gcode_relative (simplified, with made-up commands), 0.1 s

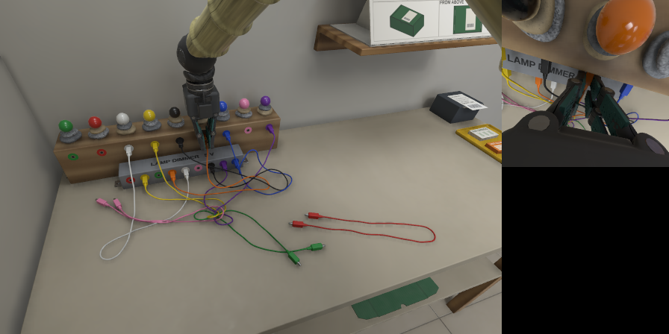R 866 -448 903, -2 0 -100, -50 -87 0, 11. Base. Camera 372 -55 1351, 48 -58 -66, -75 -66 4

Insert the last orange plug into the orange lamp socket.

G91 G1 X-2.6 Y1.5 Z-0.1 A0.0 B0.0 C0.0 S0.0
